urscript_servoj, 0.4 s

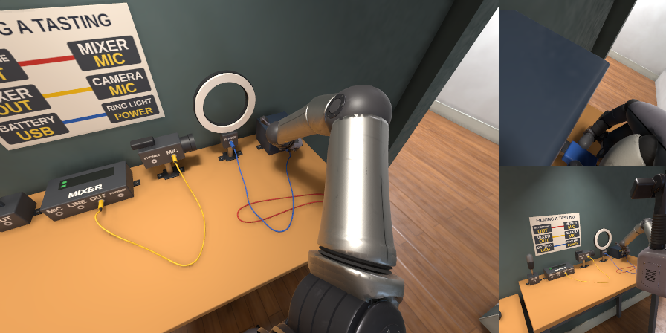R joints 138 45 -9 85 81 44 -30, 484 -549 29, 40 -13 -91, -30 -95 0, 6, tips 13 25 91, 15 50 92, 6 38 53, -9 37 47. Torso joints 715. Base. Head -40 46. Camera 109 -53 550, 54 -45 -72, -64 -77 0
servoj([2.4041, 0.7893, -0.1606, 1.4897, 1.4179, 0.7741, -0.5314])
rq_move(236)
set_thumb([0.013, 0.025, 0.091])
set_index([0.015, 0.050, 0.092])
set_middle([0.006, 0.038, 0.053])
set_ring([-0.009, 0.037, 0.047])
set_torso([0.715])
set_base([0.000, 0.000, 0.0000])
set_head([-0.6986, 0.7982])

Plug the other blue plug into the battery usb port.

servoj([2.3877, 0.8013, -0.1455, 1.4534, 1.4158, 0.7379, -0.5933])
rq_move(255)
set_thumb([0.018, 0.046, 0.080])
set_index([0.019, 0.033, 0.079])
set_ring([-0.009, 0.036, 0.047])
set_base([0.000, 0.000, 0.0004])
